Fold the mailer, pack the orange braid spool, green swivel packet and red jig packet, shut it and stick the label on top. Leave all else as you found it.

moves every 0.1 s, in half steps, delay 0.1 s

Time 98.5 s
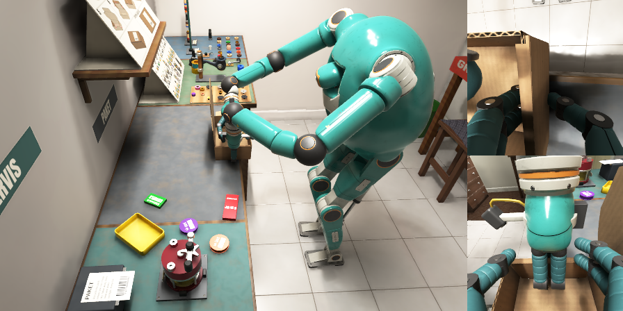C539 R504681500511547412401503490075t500453646i512545647m488545647e549654607 L502705500500598521499521402004t500510644i512488646m488489646e557647436

R497502528501510502500t500506500i500495500m500495500 Lt500501500i500501500m500501500
R494500560t500502500i500498500m500498500e514498555 Lt500502500i500499500m500498500
R493496587499502503500t500507500i500495500m500494500e519494568 Lt500503500i500497500m500497500
R493498602499500503500t500499500i500501500m500501500 Lt500503500i500496500m500496500
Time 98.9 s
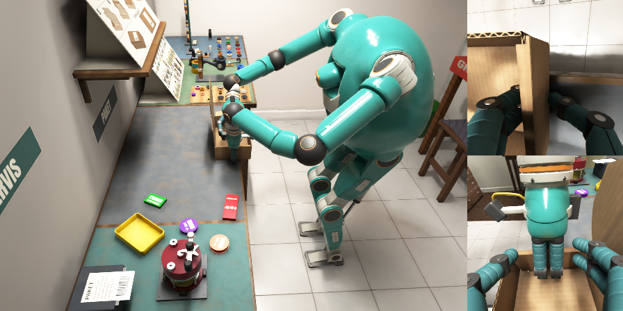C539 R503681507506547412400502494068t500457646i512542647m488543647e551654614 L502704500500598521499521402007t500512645i512487646m488488647e557647436

R495496605499500503500m500501500 Lt500509500i500491500m500492500
R497500602 Lt500518500i500484500m500484500
R498500597 L500496500t500521501i500484500m500483500
R499502595 L500462500t500521501
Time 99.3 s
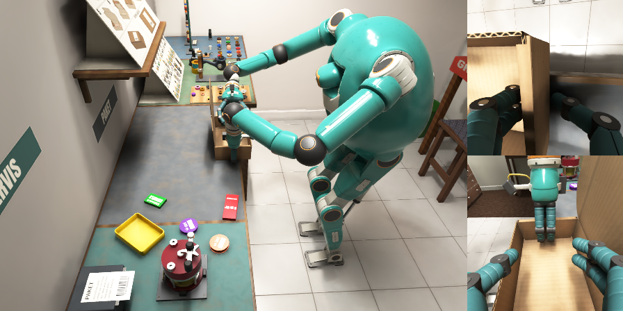C539 R502681529505547412400500495069t500457646i512542647m488543647e558653629 L502704500500598521499521402022t500518644i512478646m488480646e557647435

R499504595 L501426502502496499500t500517501e488464488
R502504593 L500414511507484492500t500504500m500497500e485464491
R506504587503500501500 L500428520513468485500t500498500
R509508573506502504500 L499454531517454479500t500495500
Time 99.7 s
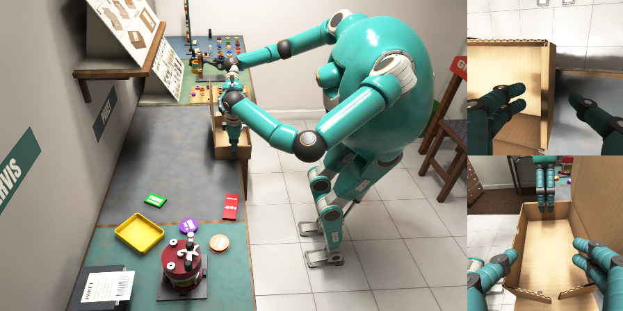C539 R501681550504546412400500495069t500456646i512543647m488543647e565651639 L502692501501597523505523403055t500539645i512467646m488468647e555641434

R508504562511504510500e529476544 L497470538518448477500
R513512553522508519500 L501492537520444476500
R517516547530514528500 L500504530520444476500
R521522541534516533500 L500514524520444476500
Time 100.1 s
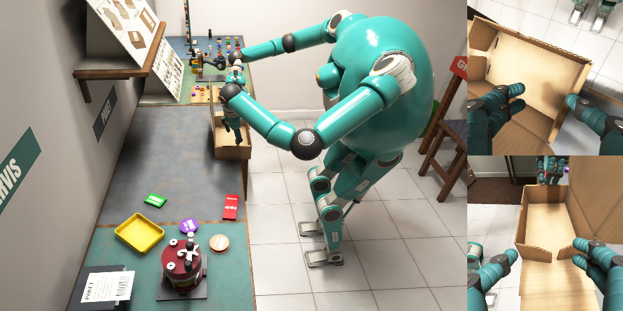C539 R503683564497555416400493499069t500456646i512543647m488543647e572646649 L502685508506593537544531416050t500535645i512467646m488467647e554643436

R523526538536516532500 L499516522521444478500
R525530531536516532500 L497520523521442478500
R523528522534514533500 L496522526521444478500
R523526516533514534500 L495528528521446478500
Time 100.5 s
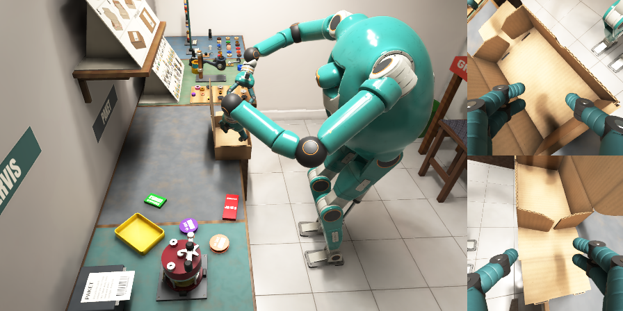C539 R508689573472571436405469506069t500456646i512543647m488543647e581637659 L502688514503585552579530447050t500535645i512467646m488467647e558651437

R520526511530516533500 L492532532519448478500
R519526509530516533500 L490544537519448478500
R517526508533518535500 L488554541519448478500
R517526508534520537500 L492552530514462483500
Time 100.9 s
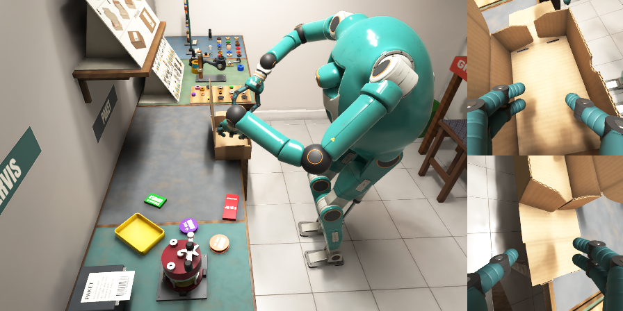C539 R512696576449575458416446506069t500456646i512543647m488543647e588642660 L500694521493577563597520487050t500535645i512467646m488467647e564660440

R517526508534520537500 L496542515507480492500
R518526505533520535500 L498536505
R516528502532518536500e542576448 L501532502
R511518500522512525500 L502524499
